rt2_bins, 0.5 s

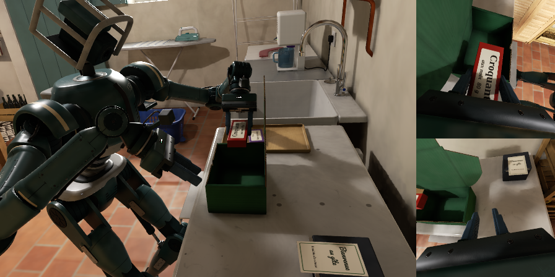R 481 -200 184, 63 34 -70, 48 -88 0, 30. L 457 141 129, 16 -62 -77, -97 -26 1, 56. Base. Camera 779 -694 554, -41 80 -44, 90 42 -9

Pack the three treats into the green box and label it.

0 128 128 128 128 128 128 186 154 41 120 129 127 129 147 128 128 128
